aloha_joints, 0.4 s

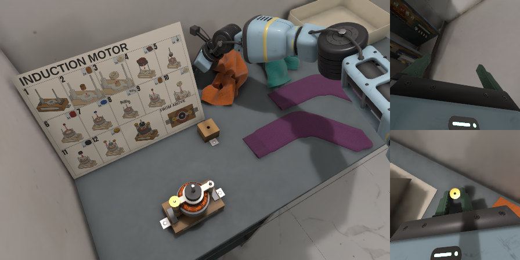R joints 96 77 -93 56 -68 34 -19, 534 -733 841, 58 -11 -81, -21 -98 -2, 24. L joints -37 7 -8 127 -1 -25 0, 172 197 651, 63 -16 -76, 18 98 -6, 110. Torso joints 415. Base. Camera 411 -63 1507, 8 -54 -84, -99 -15 0
[-0.637, 0.118, -0.147, 2.220, -0.023, -0.431, 0.003, 1.00, 1.681, 1.345, -1.624, 0.969, -1.180, 0.602, -0.339, 0.22, 0.415, 0.000, 0.000, 0.000]

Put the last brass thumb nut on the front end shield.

[-0.638, 0.118, -0.147, 2.220, -0.023, -0.430, 0.003, 1.00, 1.691, 1.371, -1.619, 1.003, -1.193, 0.605, -0.340, 0.17, 0.415, 0.000, 0.000, 0.000]
